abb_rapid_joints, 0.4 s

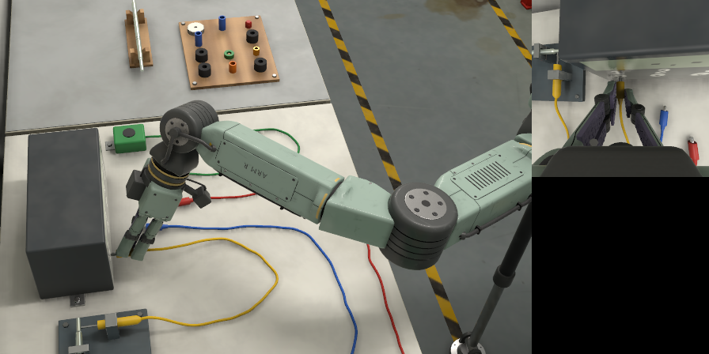R joints -38 98 88 77 107 81 139, 934 30 842, 43 17 -89, 5 -98 -17, 13. Torso joints 560. Base. Camera 861 846 1876, -12 -67 -73, -99 14 3
MoveAbsJ [-37.7,98.0,87.7,76.9,107.1,80.7,138.7], vmax, fine, tool0;
g_MoveTo 12.7;
Set_torso [560.4];
Set_base [0.0,0.0,0.0];

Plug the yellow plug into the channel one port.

MoveAbsJ [-36.4,97.8,87.9,74.1,107.1,80.2,140.1], vmax, fine, tool0;
g_MoveTo 0.1;
Set_base [-0.1,0.0,0.0];
